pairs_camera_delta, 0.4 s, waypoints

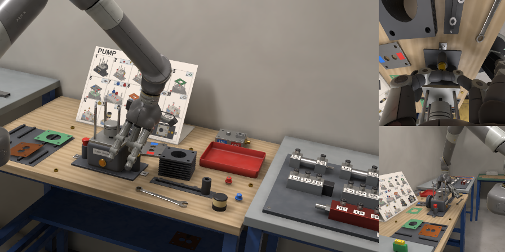R -167 73 1679, -26 86 44, -35 35 -87, 0, tips 0 -10 152, 30 121 160, 0 7 154, -30 122 159. Base. Camera 1596, 9 -92 -39

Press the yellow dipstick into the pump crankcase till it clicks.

position x=+1 y=-25 z=-13 rotation rx=-0.3 ry=-0.5 rz=+0.7 grip=+36 thumb thumb_x=+0 thumb_y=-23 thumb_z=+7 index index_x=+0 index_y=+3 index_z=-3 middle middle_x=+0 middle_y=+19 middle_z=+7 ring ring_x=+0 ring_y=+2 ring_z=-2 | base forward=+0 left=+0 turn_left=+0.0
